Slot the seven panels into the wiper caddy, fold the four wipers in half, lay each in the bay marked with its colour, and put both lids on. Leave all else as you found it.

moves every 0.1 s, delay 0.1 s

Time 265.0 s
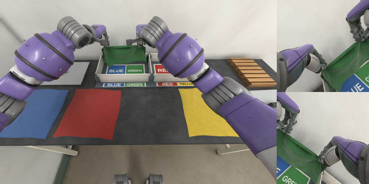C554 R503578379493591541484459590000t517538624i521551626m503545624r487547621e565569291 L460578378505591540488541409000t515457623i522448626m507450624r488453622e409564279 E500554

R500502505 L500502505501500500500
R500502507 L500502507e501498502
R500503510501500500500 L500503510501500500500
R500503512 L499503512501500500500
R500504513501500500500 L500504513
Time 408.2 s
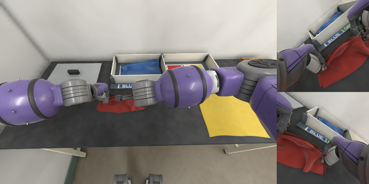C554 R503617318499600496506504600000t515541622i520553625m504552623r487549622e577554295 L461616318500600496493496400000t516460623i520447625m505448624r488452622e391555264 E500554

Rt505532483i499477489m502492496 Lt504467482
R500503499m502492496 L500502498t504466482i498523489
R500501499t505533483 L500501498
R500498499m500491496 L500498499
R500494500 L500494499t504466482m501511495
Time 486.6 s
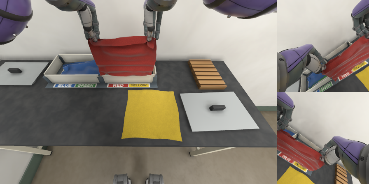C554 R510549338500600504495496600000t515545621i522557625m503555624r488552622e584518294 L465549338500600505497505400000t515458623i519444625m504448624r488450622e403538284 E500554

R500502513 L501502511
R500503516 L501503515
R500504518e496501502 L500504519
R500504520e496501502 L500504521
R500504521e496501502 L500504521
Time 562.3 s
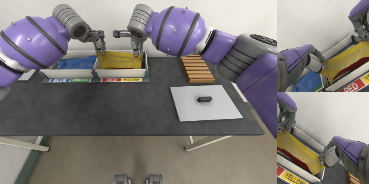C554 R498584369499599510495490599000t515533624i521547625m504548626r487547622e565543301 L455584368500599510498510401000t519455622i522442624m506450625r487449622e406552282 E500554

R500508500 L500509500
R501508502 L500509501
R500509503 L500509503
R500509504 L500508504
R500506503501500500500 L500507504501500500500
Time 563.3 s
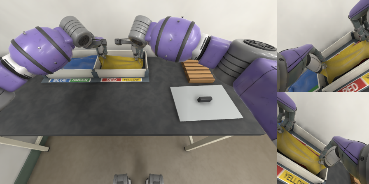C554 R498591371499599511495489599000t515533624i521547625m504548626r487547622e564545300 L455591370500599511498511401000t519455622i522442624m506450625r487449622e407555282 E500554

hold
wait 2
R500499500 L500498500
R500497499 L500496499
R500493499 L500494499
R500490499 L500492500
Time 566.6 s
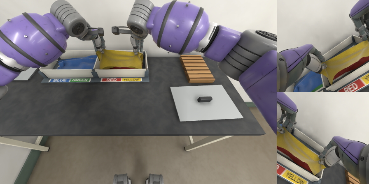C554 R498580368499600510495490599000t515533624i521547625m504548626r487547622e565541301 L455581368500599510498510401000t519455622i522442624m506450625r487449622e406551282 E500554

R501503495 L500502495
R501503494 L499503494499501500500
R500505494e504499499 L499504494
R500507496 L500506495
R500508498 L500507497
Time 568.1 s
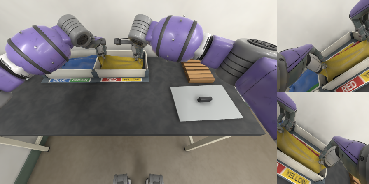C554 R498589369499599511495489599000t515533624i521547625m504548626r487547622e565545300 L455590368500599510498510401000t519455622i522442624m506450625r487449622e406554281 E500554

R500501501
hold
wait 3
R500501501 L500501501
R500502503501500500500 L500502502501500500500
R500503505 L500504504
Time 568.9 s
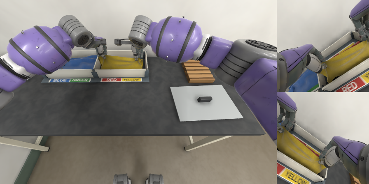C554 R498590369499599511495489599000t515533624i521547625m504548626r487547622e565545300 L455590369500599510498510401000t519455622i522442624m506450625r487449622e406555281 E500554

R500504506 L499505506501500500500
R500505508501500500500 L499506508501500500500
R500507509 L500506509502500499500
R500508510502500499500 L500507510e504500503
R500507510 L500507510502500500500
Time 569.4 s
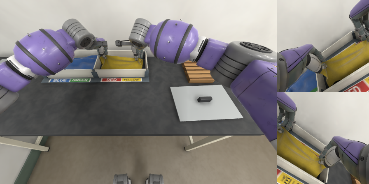C554 R498593373499599512495488599000t515533624i521547625m504548626r487547622e563546300 L455593373501599513498513401000t519455622i522442624m506450625r487449622e408556282 E500554

R500507511502500500500 L500507511502500500500
R500507512502500500500 L500508511502500500500
R500507511502500500500 L500507511502500500500
R500508511502500500500 L500507510502500500500
R500508511502500501500 L500508511502500500500
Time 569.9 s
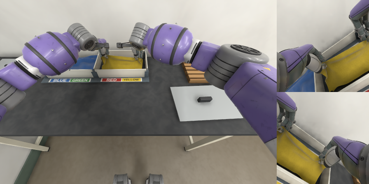C554 R498596378500599515494485599000t515533624i521547625m504548626r487547622e560548300 L455596378501599515498516401000t519455622i522442624m506450625r487449622e411557284 E500554

R500507511502500501500 L500507511502500500500
R500507511503500500500 L500507511503500500500
R500508511 L500507510
R500508510502500500500 L499508510502500500500
R500508510503500500500 L500509510502500500500
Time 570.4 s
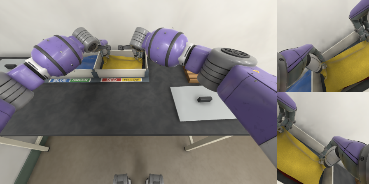C554 R498601385500598519494481598000t515533624i521547625m504548626r487547622e556550300 L455601384501598519498519402000t519455622i522442624m506450625r487449622e414559286 E500554

R500509509503500500500 L500510509503500500500
R500510508503500500500 L500510508503500500500
R500510508 L500510507503500500500
R500510507502500501500 L500509507503500500500
R500509507503500501500 L500508507
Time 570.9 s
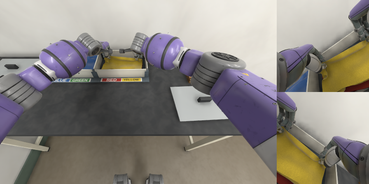C554 R498605389499597523494477597000t515533624i521547625m504548626r487547622e551553300 L455606388501597524498524403000t519455622i522442624m506450625r487449622e418561287 E500554

R500507505 L500507505502500500500
R500505504 L500505504
R500503502501500500500 L499504502
R500502501
hold
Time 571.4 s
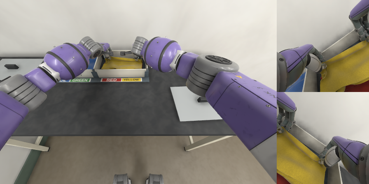C554 R498608391499597526495474596000t515533624i521547625m504548626r487547622e549554299 L455608391501597526498526403000t519455622i522442624m506450625r487449622e420562287 E500554

L500500500
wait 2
R501502502 L500502502
R501504503 L500504503
R500507504 L500506504
R500508504 L501507505
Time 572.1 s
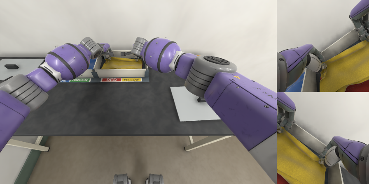C554 R498609392499597526495474596000t515533624i521547625m504548626r487547622e548555299 L455609392501597526498526403000t519455622i522442624m506450625r487449622e421562288 E500554

R500507504 L501507504500499500500
R501505503 L500506503
R500503502
L500501501
hold
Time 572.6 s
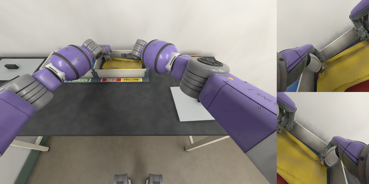C554 R498612394499597526495474596000t515533624i521547625m504548626r487547622e544556298 L455612393501597526498526403000t519455622i522442624m506450625r487449622e424563289 E500554

hold
Rt504536484i498482490m501490494r500501500 Lt501475486i498515494m498509495r500499500
Rt502522492i499496497m500500497r500507500 Lt498489495i498508498m498502498r500495500
Rt500505499i500509500m499511500r500511500 Lt497506501i499500500m499491500r500490500
Rt500498500i500515501m499512500 Lt497513502i499497501m500487501r500490500
Rt500495501i501512500m500511500r500508500 Lt496514502m500487501
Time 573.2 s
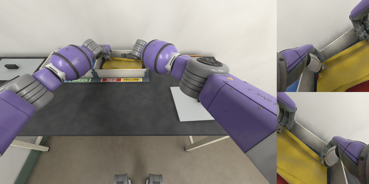C554 R498612394499597526495474596000t515535624i521550625m504551625r487551622e544556298 L455612393501597526498526403000t518455622i521441625m504450624r487446622e424563289 E500554

Rt500494501i500507500m500505500r500505500 Lt498509502i500497501m500494501
Ri500501500m500501500 Lt499503501m500499501
Rt500499500i500499500
Lt500499500m500501500
Ri500499500
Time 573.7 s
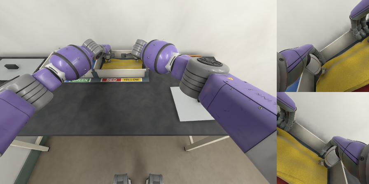C554 R498612394499597526495474596015t515532624i521562625m504562625r487562622e544556298 L455612393501597526498526403015t515468625i521438625m504438626r487438622e424563289 E500554

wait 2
R500499500 L500499500
R500497500 L500497500
R500494500 L500494500
R500492499e504494504 L500492500
R500489499 L500489499
R500486499499500500500 L500485499
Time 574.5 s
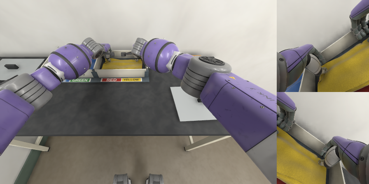C554 R498611394499597526495474596015t515532624i521562625m504562625r487562622e545554299 L455611393501597526498526403015t515468625i521438625m504438625r487438622e423563289 E500554

R500483498 L500483498e492491501
R500482497 L500482497
R500483496499500500500 L500484496499500500500
R500483496 L500483496
R500484495498500500500 L500484494498501500500
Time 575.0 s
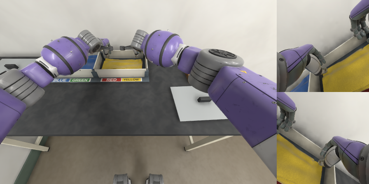C554 R498602393499597525495475597015t515532624i521562625m504562625r487562622e549550300 L455602392501597526498526403015t515468625i521438625m504438625r487438622e420559289 E500554

R500484493498500500500 L500484493
R500484493498500500500 L500483493498500500500
R500484492498500500500 L500483493498500500500
R499484492498500500500e507488502 L500484493498500500500
R500484493498500500500 L500485493498500500500
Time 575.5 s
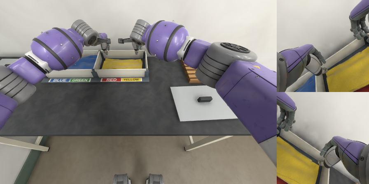C554 R498594390499597522495477597015t515532624i521562625m504562625r487562622e554547301 L455594389501597523498523403015t515468625i521438625m504438625r487438622e416555288 E500554

R500484493498500500500 L499484493498500500500
R500484493498500500500 L500484493498500500500
R500485494498500500500 L500485493498500500500
R500488495 L501488494
R500491496499500499500 L500492496499500500500
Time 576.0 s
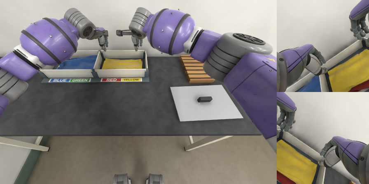C554 R498585385499598519495481598015t515532624i521562625m504562625r487562622e557542302 L455585385501598520498520402015t515468625i521438625m504438625r487438622e414552288 E500554

R500494497 L500494498499500500500
R500496498499500500500 L499496499
L500498499
hold
hold
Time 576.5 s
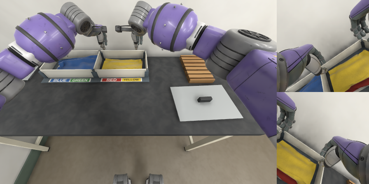C554 R498582384499598518495482598015t515532624i521562625m504562625r487562622e558541302 L455582383501598518498518402015t515468625i521438625m504438625r487438622e413551288 E500554

hold
R503500498t500494500i500506500m500506500r500507500 L498500499t500505500i500495500m500495500r500495500
R507500495t500488500i500512500m500512500r500512500 L497500498t500511500i500489500m500489500r500490500
R513500491t500487500i500513500m500513500r500513500 L494500496t500514500i500487500m500487500r501490500
R518500487499499500500 L493499494499500500500r500490500
R524500483498500500500i500504500 L489499492
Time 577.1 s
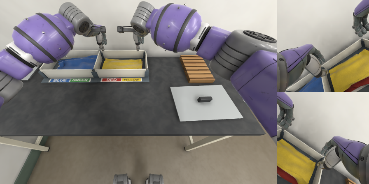C554 R501582382499598518495482598036t515521624i521572625m504573625r487573622e562541301 L454582382501598518498518402035t515478625i521428625m504428625r487429622e412551287 E500554

R528500480498500500500 L487499491
R531500478498500500500e537498489 L486499490499499500500e486496491
R532500478 L486498490
R532500478498500500500 L486498489498500500500
R533501477 L485499489
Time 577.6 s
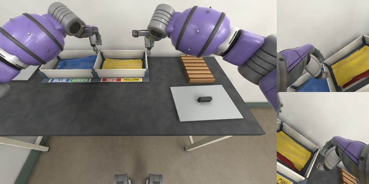C554 R515582372499599516494484599044t515518624i521576625m504576625r487576622e579541297 L447582378500599517499517401044t515483625i521424625m504424625r487423622e406550283 E500554

R532501477498499500500 L485499490499500500500
R532501477497499500500 L485499489499499500500
R532500477e530495480 L486499489
R532501477498500500500 L485499490499500500500
R532502477498500500500 L485499490499500500500
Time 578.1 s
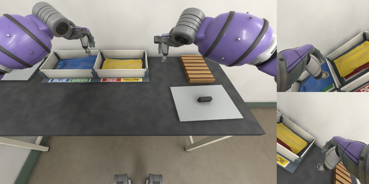C554 R532582360499599512494488599044t515518624i521576625m504576625r487576622e597541287 L440581372500599515499515401044t515483625i521424625m504424625r487423622e399549277 E500554

R531502477 L486498490499500500500
R532503476498500500500 L485499489498500500500
R531504475498500499500 L486499489
R531505475498500499500 L485499489499499500500
R530505475498500500500 L485499489499499500500
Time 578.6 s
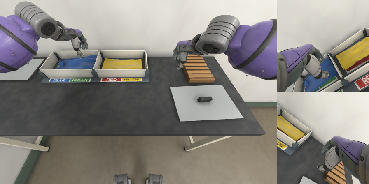C554 R548584348499600510494490599044t515518624i521576625m504576625r487576622e611540273 L432580366500599513499513401044t515483625i521424625m504424625r487423622e394548272 E500554

R530506476498500500500 L486499490
R530506475498500500500 L486499490499500500500
R530507475498500500500 L485499489498500500500
R530507475498500500500 L485499489
R530507475498500500500 L485498489
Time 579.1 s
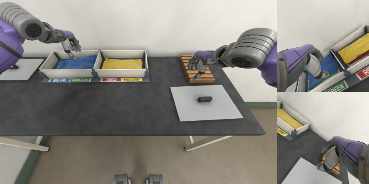C554 R564587335500600507493493600044t515518624i521576625m504576625r487576622e622538255 L425580361500599511500511401044t515483625i521424625m504424625r487423622e389546265 E500554

R530507474498500500500 L485498490499500500500
R530507475498500500500 L485498490
R528509477498500500500 L486499490499500500500
R522514481 L486500489499499500500
R515520487499500500500 L487499490
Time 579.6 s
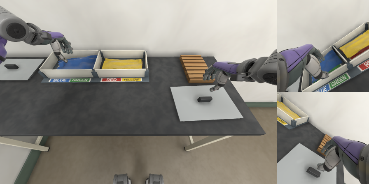C554 R577590323500600505493495600044t515518624i521576625m504576625r487576622e627533237 L418579356500600510500510400044t515483625i521424625m504424625r487423622e385544259 E500554

R508524494 L488499492499500500500
R503524498 L490499494e495493491
R500519500 L493500495499500500500
R500513500 L495499496
R500507500
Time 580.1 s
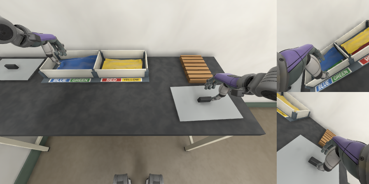C554 R583600318499600503493497600044t515518624i521576625m504576625r487576622e628533234 L412579351500600509500509400044t515483625i521424625m504424625r487423622e382542254 E500554

L499500500
hold
hold
hold
R500503500t500506500i500495500m500495500r500494500
R500507500
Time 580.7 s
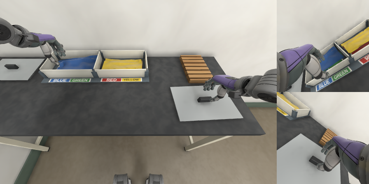C554 R583603319500600503493497600043t515518624i521576625m504576625r487576622e628534234 L411579351500600508500508400044t515483625i521424625m504424625r487423622e382542254 E500554

R499513500i500495500m500495500
R499517499t500504500i500498500m500499500
R500519499499501499500t501513498i500493499m500496499
R500518500t500502500i500499500m500498500
R499514500t500496500m500499500
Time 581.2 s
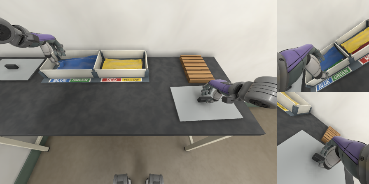C554 R583610318500600503494497600027t515527624i521569625m504570625r487570622e627536236 L411579351500600508500508400044t515483625i521424625m504424625r487423622e382542254 E500554

R500510500
R500505500m500501500
Ri500501500
R500500500
hold
Rt500502500i500498500m500497500r500496500
Rt500504500i500496500m500495500r500494500
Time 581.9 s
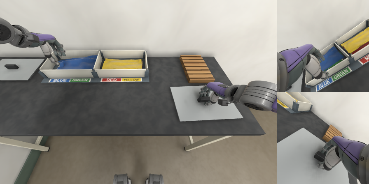C554 R583614318500600503494498600032t515523624i521570625m504570625r487570622e627537238 L411579351500600508500508400044t515483625i521424625m504424625r487423622e382542254 E500554

Ri500496500m500495500r500494500
Rt500503500i500496500m500495500r500494500
Rt500503500i500496500m500495500r500494500
Rt500503500i500496500m500495500r500494500
Rt500503500i500495500m500495500r500494500
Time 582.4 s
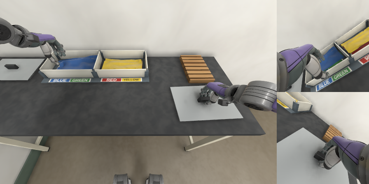C554 R583614318500600502494498600020t515528624i521564625m504562625r487561622e627537238 L411579351500600508500508400044t515483625i521424625m504424625r487423622e382542254 E500554

Rt500504500i500495500m500495500r500499499
Rt500499500i500495500m500500499
Ri500497500m500501499
Rt501514496i500493497m501494497r501497499
Rt503529490i499486494m501490497r501496499
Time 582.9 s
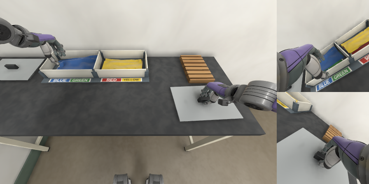C554 R583614318500600503494497600017t515528624i521559626m504560625r487560622e627537238 L411579351500600508500508400044t515483625i521424625m504424625r487423622e382542254 E500554

Rt504538483i499481491m501488495r501495498
hold
Ri498481491m500488495r500495498
hold
hold
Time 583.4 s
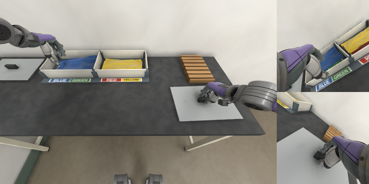C554 R583614318500600502494498600012t516531624i524558625m505558625r488558621e627537238 L411579351500600508500508400044t515483625i521424625m504424625r487423622e382542254 E500554

R500496500
R500492500
R500484500
R500478500
R499472500
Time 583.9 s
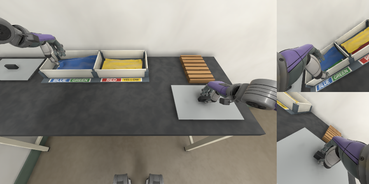C554 R583611318500600502494498600012t517531624i523558625m504558625r487557621e627536237 L411579351500600508500508400044t515483625i521424625m504424625r487423622e382542253 E500554

R498471501
R496471503
R494474504
R492475506
R490479506
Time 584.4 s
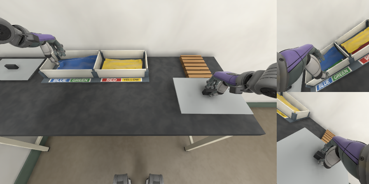C554 R581599319500600503494497600012t517531624i523558625m504558625r487557621e628533235 L411579351500600508500508400044t515483625i521424625m504424625r487423622e382542254 E500554

R492484505
R494489504
hold
Rt502536483i497480491m501488494
hold
